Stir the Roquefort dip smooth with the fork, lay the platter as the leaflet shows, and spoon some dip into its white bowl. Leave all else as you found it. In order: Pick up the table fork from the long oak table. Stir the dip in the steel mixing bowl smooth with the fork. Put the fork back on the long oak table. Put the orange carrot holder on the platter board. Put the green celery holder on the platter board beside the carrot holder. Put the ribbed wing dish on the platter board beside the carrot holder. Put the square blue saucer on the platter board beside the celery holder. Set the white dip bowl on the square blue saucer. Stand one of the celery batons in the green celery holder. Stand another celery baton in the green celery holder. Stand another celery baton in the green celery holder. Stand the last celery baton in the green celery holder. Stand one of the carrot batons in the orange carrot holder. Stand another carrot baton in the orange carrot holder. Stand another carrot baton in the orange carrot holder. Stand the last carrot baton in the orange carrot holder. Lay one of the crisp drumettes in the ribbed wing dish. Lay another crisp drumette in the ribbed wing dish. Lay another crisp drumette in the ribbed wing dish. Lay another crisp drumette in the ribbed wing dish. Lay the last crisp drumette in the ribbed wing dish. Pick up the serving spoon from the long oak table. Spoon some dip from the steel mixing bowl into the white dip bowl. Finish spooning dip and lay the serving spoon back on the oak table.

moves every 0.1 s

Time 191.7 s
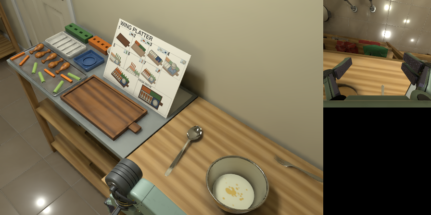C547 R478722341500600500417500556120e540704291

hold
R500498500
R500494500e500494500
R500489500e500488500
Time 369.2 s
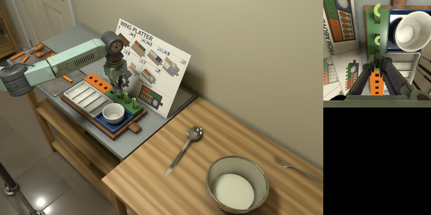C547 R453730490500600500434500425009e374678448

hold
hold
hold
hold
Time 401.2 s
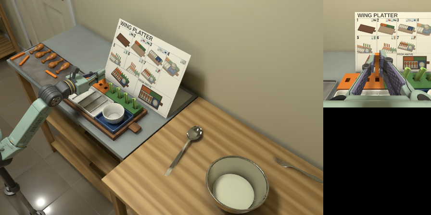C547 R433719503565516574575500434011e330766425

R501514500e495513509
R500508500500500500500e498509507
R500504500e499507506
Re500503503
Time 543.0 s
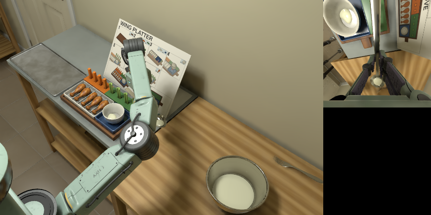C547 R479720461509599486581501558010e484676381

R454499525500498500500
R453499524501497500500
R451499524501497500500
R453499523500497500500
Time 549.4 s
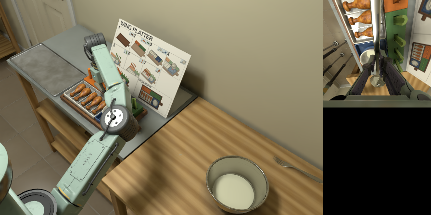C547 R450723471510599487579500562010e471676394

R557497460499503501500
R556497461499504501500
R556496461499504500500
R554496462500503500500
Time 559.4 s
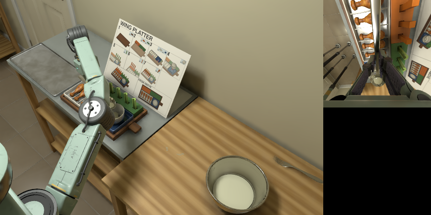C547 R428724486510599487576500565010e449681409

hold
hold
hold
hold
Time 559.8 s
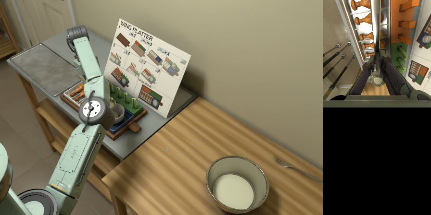C547 R428724486510599487576500565010e449681409

hold
hold
hold
R500499500502500502500
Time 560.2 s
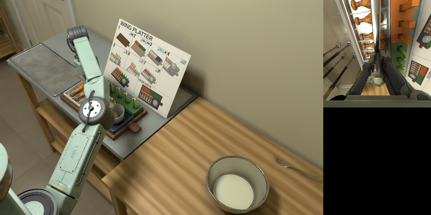C547 R428724486511599487576500565010e449681409

R500497500504500504500
R501493499508500508500
R501490498513500512500
R503486497518500516500
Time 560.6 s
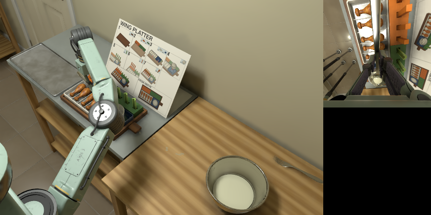C547 R428721485500600500576500565010e460680403

R505483496521500520500
R511480489524500523500
R517478481526500525500
R519477478525500524500
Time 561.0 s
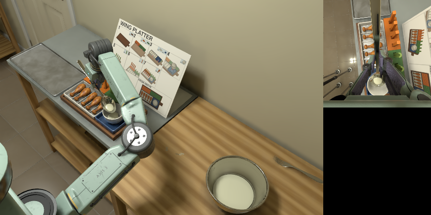C547 R433714481470589533575502566010e487686382

R518479479523500522500
R514483483519499518500
R512485486516499515500
R510488489513500512500
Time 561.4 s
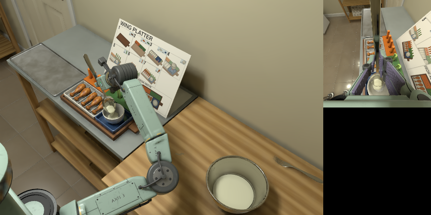C547 R439706473448564556575503567010e502703363

R508491491510500509500
R506494494507500506500
R504496497504500504500
hold
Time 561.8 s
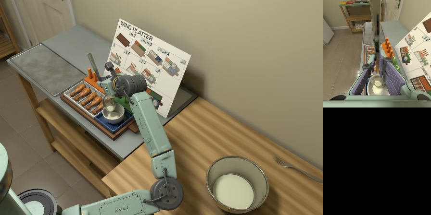C547 R442703471442552563575503567010e504712356

R500500499
hold
R500500500
R498502503498500498500
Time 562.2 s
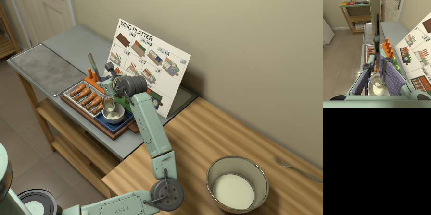C547 R442703470442552563575503567010e504712356

R495505505494500495500
R491510509488500490500
R487514514483500485500
R483518519478500480500
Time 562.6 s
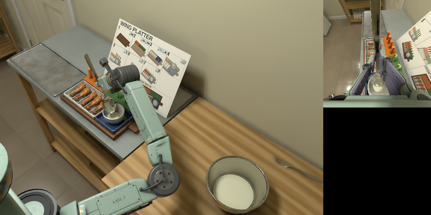C547 R438707474450568553575504567010e501701365

R481521522474500476500
R480522523472500474500
R480522522472500474500
R486522516473500474500
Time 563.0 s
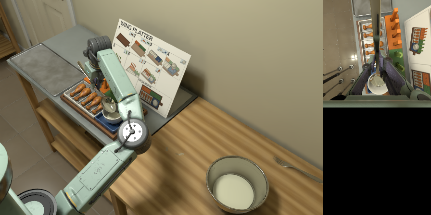C547 R430716484480596518575503566010e477681392

R494522507475500476500
R508517494481501481500
R523512483486502486500
R540506473492502492500
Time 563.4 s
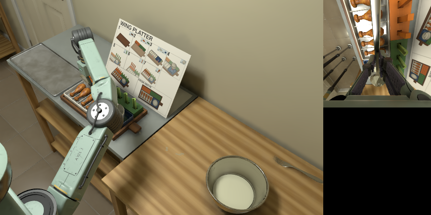C547 R433724482508599489577501564010e457679405

R551500466497503498500
R556497461499504501500
R555496460500504501500
R555496461499503500500
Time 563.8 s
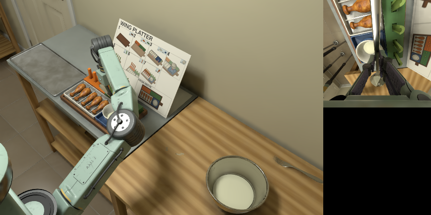C547 R456723467510599487580500560010e477676389

R556496461499503500500
R557496460499503501500
R557496460500504501500
R556496461500504500500
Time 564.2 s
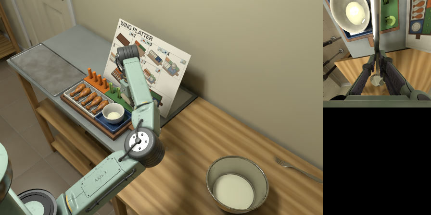C547 R480722450508599487583501556010e491674370

R555497462499503500500
R556497461499503500500
R556497461500503500500
R556496461500504499500
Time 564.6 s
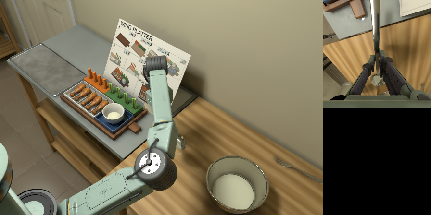C547 R504720434507599486585501553010e498674353

R555496461500504500500
R555496462499503500500
R556496461499503499500
R556496461500504499500
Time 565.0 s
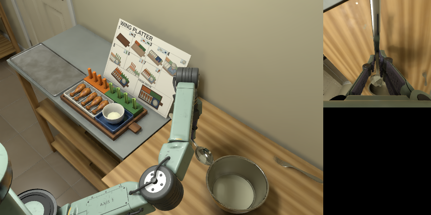C547 R528719418506599486588501548010e501675341

R556497461500504500500
R553502463500503500500
R546506468501503500500
R527500483507502503500
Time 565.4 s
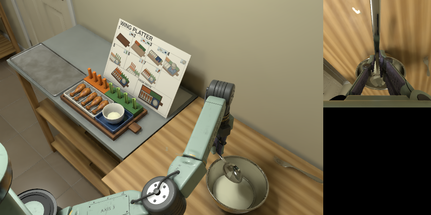C547 R551719402504599487590502543010e503678334

R507491500514500506500
R497485507515500506500
R497484506513500506500
R498488504510500505500
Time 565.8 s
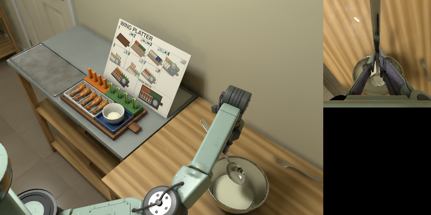C547 R552714403496600506590501543010e504679329

R498491503507500504500
R498495502504500502500
hold
R500500501
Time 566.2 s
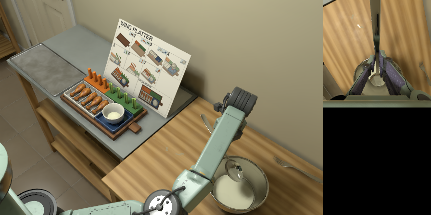C547 R551712404492599514590501543010e504680328

hold
hold
hold
R501500499502500501500
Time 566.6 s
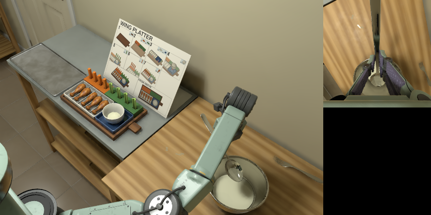C547 R552712404492599514590501544010e504680328

R501500498505500503500
R501501496509500505500
R502501496513500507500
R503502494519500510500
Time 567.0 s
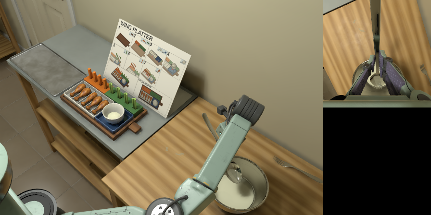C547 R552712403485595526590502544010e505684323

R504502493523500511500
R505502491523501511500
R504501491523500511500
R503501493520500510500
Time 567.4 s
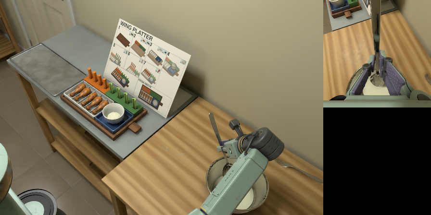C547 R554713400471578555590502544010e506697313

R503503494517500509500
R502509497511500506500
R501515498507500503500
R500515499
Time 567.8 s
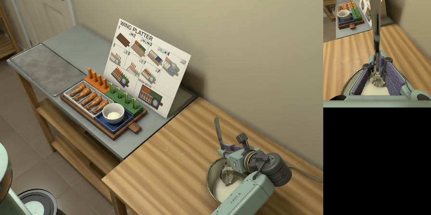C547 R555716398464563568589503545010e506708308

R501513498499500500500
R503516494487499494500
R505520489476500488500
R507522485471500486500
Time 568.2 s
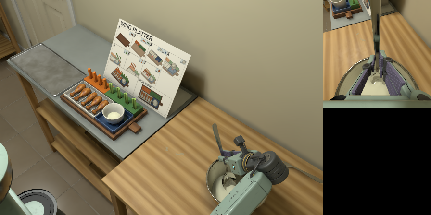C547 R556724396470577556589503545010e506704309

R509522482472500486500
R507512486473500486500
R504499493473500486500
R500489500471500486500
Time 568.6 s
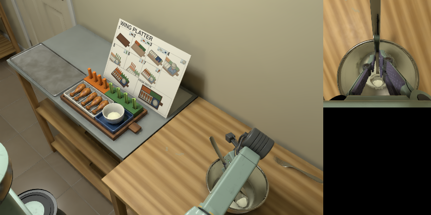C547 R559729390488597521590502544010e506692314

R497485506472500486500
R495482510479500489500
R494483511488500494500
R497489507494500497500
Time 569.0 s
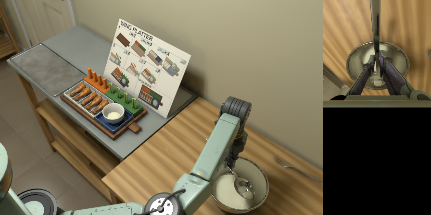C547 R557722393504599490590501543010e504681327

R499495502
R500498500
R500498500499500500500
hold
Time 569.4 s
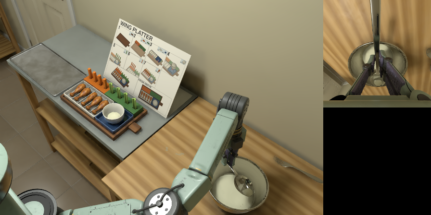C547 R557721394505599488590501543010e504680329

R500499500499500499500
R500500499498500499500
R499501500498500499500
R495501506
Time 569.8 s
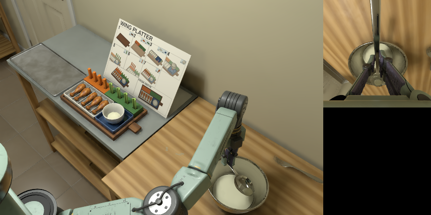C547 R557721394506599485590501543010e504679329

R489500512499499500500
R479499523500498500500
R471499532500498500500
R466499537500497500500
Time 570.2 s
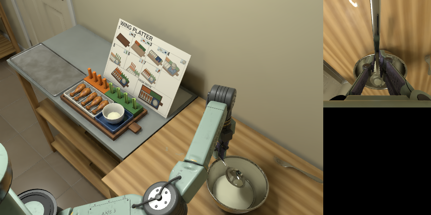C547 R549721402507599485589501545010e503679333

R464499538500497500500
R463499539500498500500
R463499539500498500500
R464499539500497500500
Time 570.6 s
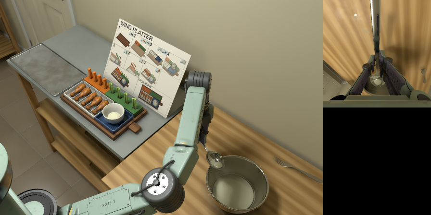C547 R533721419507599485588501548010e502678343

R464499538500497500500
R462498537500497500500
R461498536
R460499535500498500500
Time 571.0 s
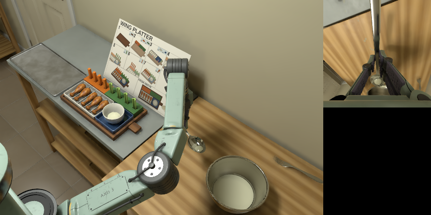C547 R517720434508599485586501551010e498677356

R459499535500497500500
R459499534500497500500
R458499532501497500500
R456499531501497500500
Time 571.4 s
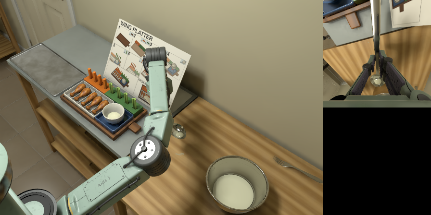C547 R499720449509599486584501555010e493677369

R455498530
R456499528500498500500
R455499527500497500500
R455499526500497500500
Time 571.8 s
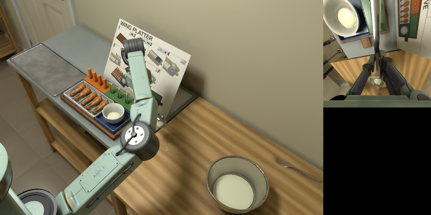C547 R479720461509599486582501558010e484676381

R453499525500497500500
R452499524
R453499523501498500500
R452499524501497501500
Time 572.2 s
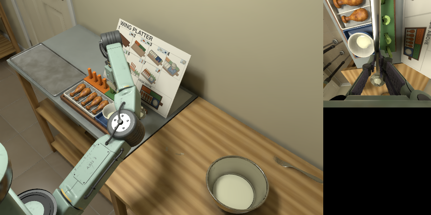C547 R459719471510599486579501561010e473677393

R453499523500497500500
R451499523500498500500
R453500522500498500500
R459501520501498500500
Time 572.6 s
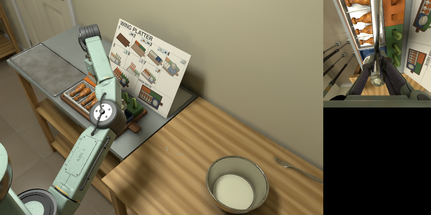C547 R438719481509599486577501563010e457678404

R467504516501498500500
R479509510
R491512505
R498509502
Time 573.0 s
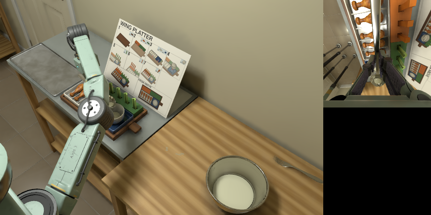C547 R428722486510599487576501565010e449680409

R499505500
hold
R500500500
hold
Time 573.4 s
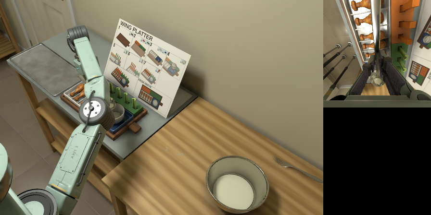C547 R428724486510599487576501565010e449681409

hold
hold
hold
hold
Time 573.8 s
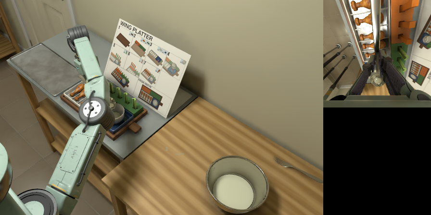C547 R428724486510599487576501565010e449681409

hold
hold
hold
R500498500502500501500
